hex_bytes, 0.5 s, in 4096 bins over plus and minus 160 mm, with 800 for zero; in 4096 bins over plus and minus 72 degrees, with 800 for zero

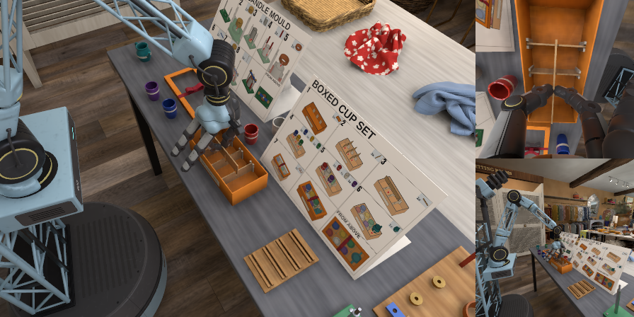R -51 786 650, -1 100 -1, -84 -1 -55, 0, tips 0 -14 176, 30 126 155, 0 7 176, -30 126 155. Base. Camera 863, 0 80 61, 100 0 0

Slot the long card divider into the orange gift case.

8037FD873800800800FF1800800800800800800800800800800800800800800800
